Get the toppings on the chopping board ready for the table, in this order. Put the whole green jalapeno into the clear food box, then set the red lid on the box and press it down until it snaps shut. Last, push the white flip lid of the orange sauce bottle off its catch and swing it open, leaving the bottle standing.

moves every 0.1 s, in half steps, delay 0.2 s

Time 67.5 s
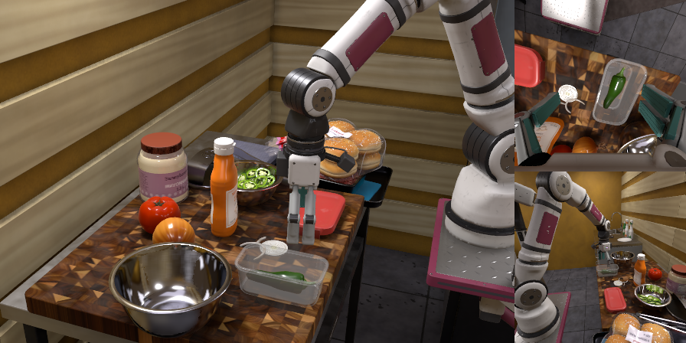C525 R520631480500600500495500400120e585524515

R515502549500464500500
R515500551500464500500
R517502553502462500500
R515504551502464500500
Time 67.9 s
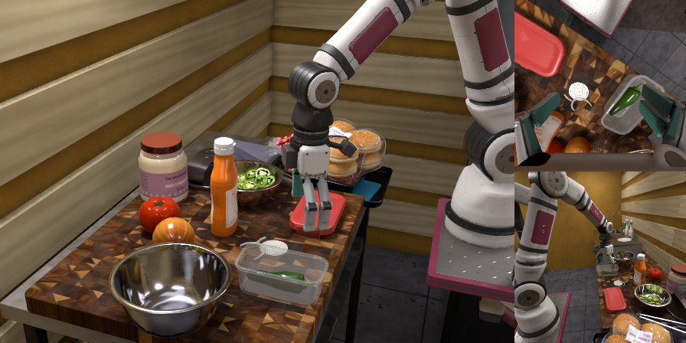C525 R524632492500600500523500403120e589522521

R515504551500464500500
R515506549500464500500
R515508547502464500500
R515512549502462500500
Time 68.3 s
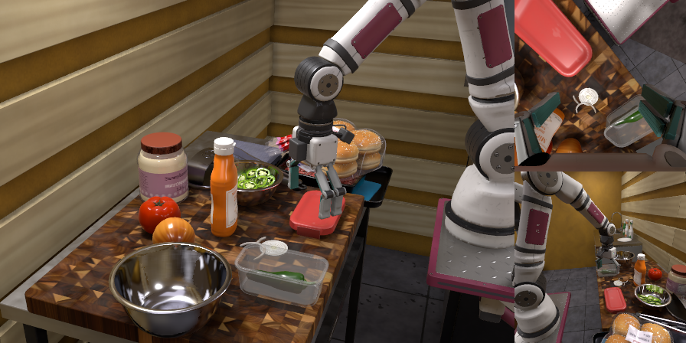C525 R527633504500600500550500413120e594520526

R515512551500462500500
R517518555500464500500
R516522559502464500500
R516528559502464500500
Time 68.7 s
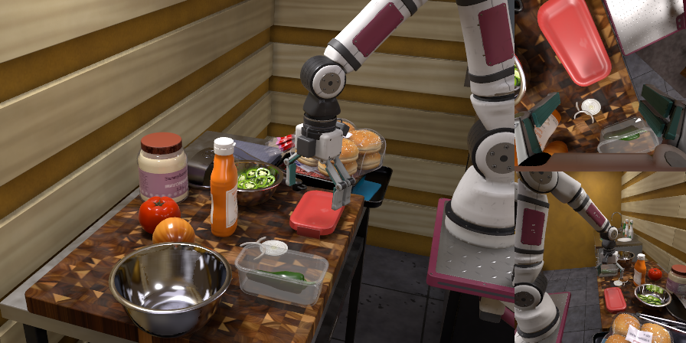C525 R530635516500600499572500431120e597519529

R518530557500464500500
R518532557500462500500
R517532553502464500500
R510520531502480500500
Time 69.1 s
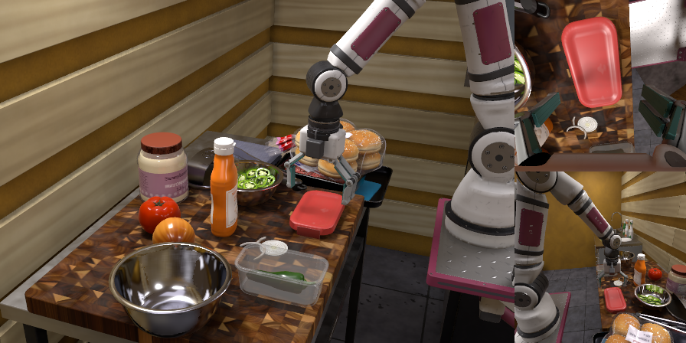C525 R534642529500600499589500454120e597519533

hold
hold
hold
R498524498500498500500
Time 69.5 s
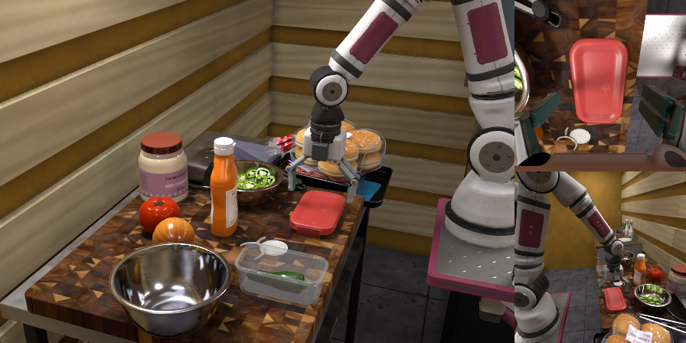C525 R535645535500600500594500466120e596520536

R496546496
R498552496
R502542496
R502526496
